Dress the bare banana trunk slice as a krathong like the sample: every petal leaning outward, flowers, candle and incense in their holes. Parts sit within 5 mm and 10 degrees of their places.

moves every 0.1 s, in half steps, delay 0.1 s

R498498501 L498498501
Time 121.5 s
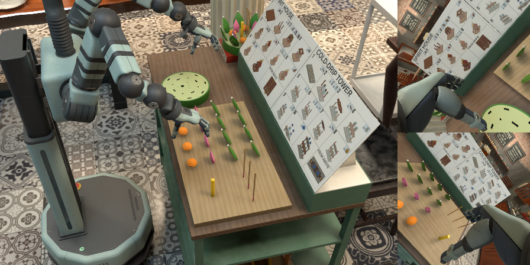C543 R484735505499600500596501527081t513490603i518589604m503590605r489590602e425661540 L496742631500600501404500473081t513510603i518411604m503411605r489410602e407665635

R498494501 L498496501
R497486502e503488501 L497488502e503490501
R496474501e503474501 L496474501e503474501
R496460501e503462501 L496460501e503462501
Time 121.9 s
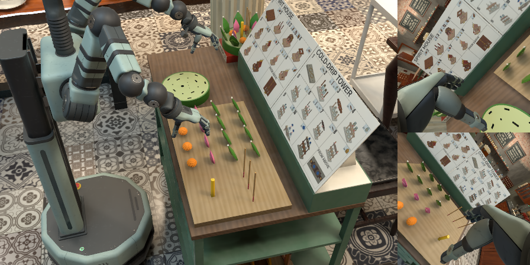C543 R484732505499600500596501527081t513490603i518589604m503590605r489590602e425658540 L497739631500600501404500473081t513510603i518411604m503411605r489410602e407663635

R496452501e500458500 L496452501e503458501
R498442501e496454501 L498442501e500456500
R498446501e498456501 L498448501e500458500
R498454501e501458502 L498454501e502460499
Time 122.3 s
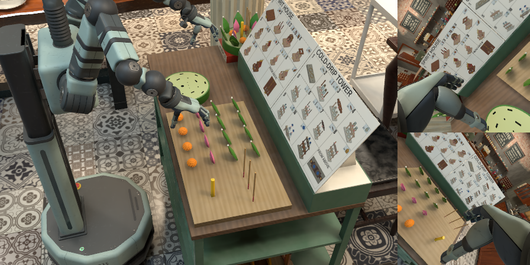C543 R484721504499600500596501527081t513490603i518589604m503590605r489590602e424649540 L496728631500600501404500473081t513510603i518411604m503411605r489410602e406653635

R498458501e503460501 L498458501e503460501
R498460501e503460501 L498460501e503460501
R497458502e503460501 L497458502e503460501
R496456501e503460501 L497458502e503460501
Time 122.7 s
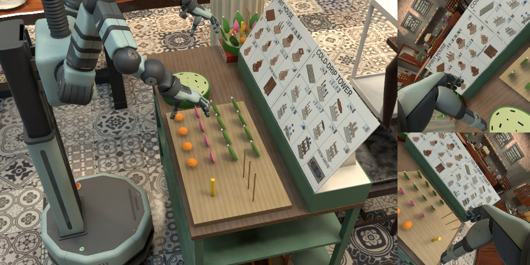C543 R484713504499600500596501527081t513490603i518589604m503590605r489590602e424640540 L497720631500600501404500473081t513510603i518411604m503411605r489410602e406645635

R496456501e503458501 L497456502e503460501
R497458502e503458501 L496458501e503460501
R497456502e503458501 L497456499e503460501
R498456501e503458501 L498456501e503460501
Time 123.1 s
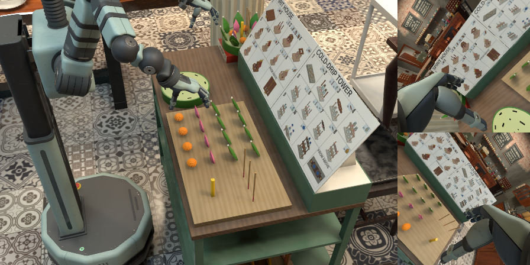C543 R484705505499600500596501527081t513490603i518589604m503590605r489590602e424633540 L496712631500600501404500473081t513510603i518411604m503411605r489410602e406638635

R498456501e503458501 L498458501e504460499
R497458502e503458501 L497458502e504460499
R496462501e506460501 L497462502e506460501
R496472501e510464500 L497472502e508466502
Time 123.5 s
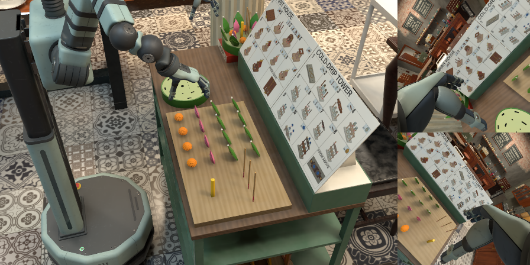C543 R484695504499600500596501527081t513490603i518589604m503590605r489590602e424622540 L497702631500600501404500473081t513510603i518411604m503411605r489410602e406627635

R498486501e507480500
L497496499
hold
hold
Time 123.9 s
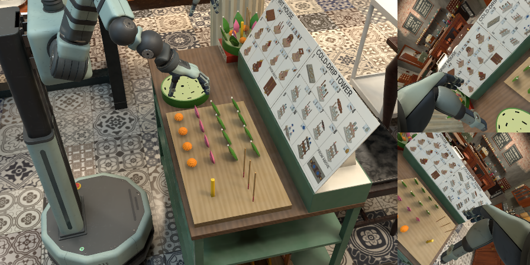C543 R485694505499600500596501527081t513490603i518589604m503590605r489590602e425619540 L497701631500600501404500473081t513510603i518411604m503411605r489410602e407624635

hold
B500499499
B501493493
B503484484
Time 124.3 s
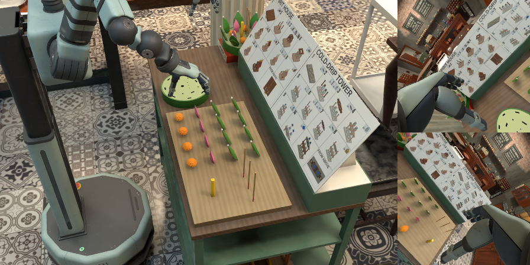C543 R484694504499600500596501526081t513490603i518589604m503590605r489590602e425619539 L497700630500600500404500474081t513510603i518411604m503411605r489410602e408624634

L499500496 B505473474
B506463464
B506455456
B507448449
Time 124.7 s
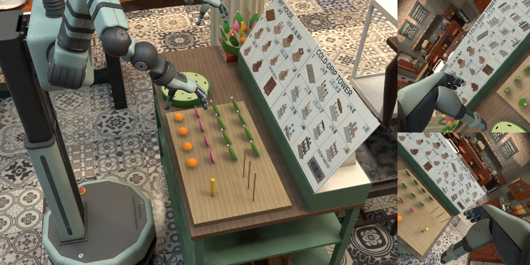C543 R483694484499600500598501518081t513490603i518589604m503590605r489590602e427619526 L506701609500600500402500481081t513510603i518411604m503411605r489410602e415624622

B508443444
B508440441
B507439440
B507440440
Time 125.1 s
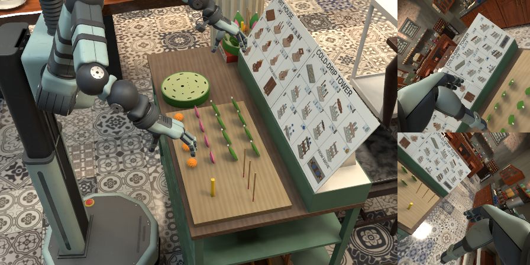C543 R473694437499600501600501500081t513490603i518589604m503590605r489590602e425619487 L519701555500600501400500500081t513510603i518411604m503411605r489410602e434624583

B508442442
R495496503 B508446447
B507452453
L498498508 B506460460
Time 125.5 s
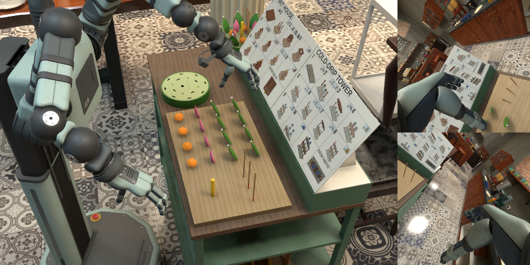C543 R458694399499600501599501484081t513490603i518589604m503590605r489590602e419619457 L522701509500600501401500516081t513510603i518411604m503411605r489410602e442624551

B505468469
B503478479
B501489489
hold
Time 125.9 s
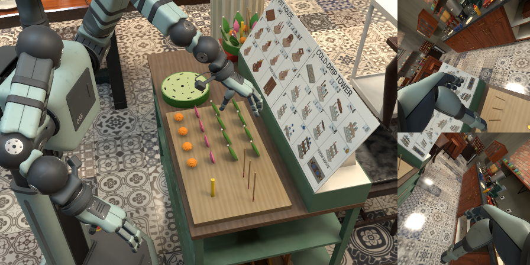C543 R450694384499600501597501477081t513490603i518589604m503590605r489590602e415619446 L521700490500600501403500522081t513510603i518411604m503411605r489410602e444624538

hold
hold
hold
hold
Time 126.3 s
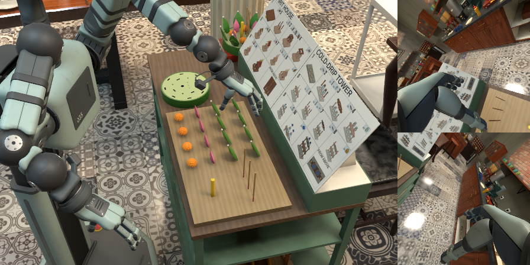C543 R450693386499600500597501477081t513490603i518589604m503590605r489590602e414619444 L522701491500600500403500522081t513510603i518411604m503411605r489410602e444624536

hold
hold
hold
hold
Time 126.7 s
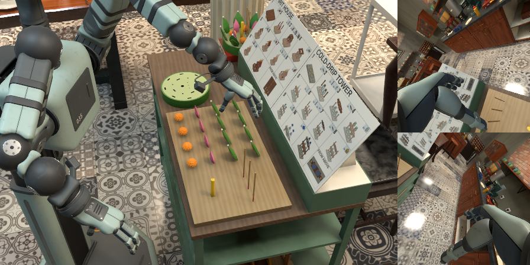C543 R449694384499600501597501477081t513490603i518589604m503590605r489590602e414619444 L521701490500600501403500523081t513510603i518411604m503411605r489410602e444624536

hold
hold
Lr500502500
Li501500500m501500500r500521501
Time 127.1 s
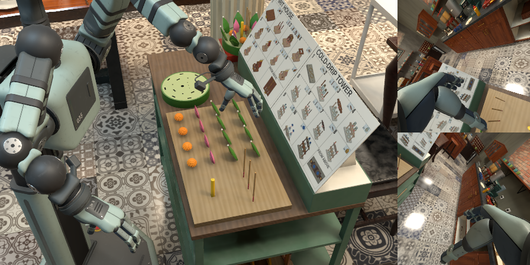C543 R450694384499600501597501477081t513490603i518589604m503590605r489590602e414619444 L521701490500600501403500523081t513510603i518411604m503411605r489410602e444624536

Li502500500r501546487
Lm502500500r502551466
Lr502535454
hold
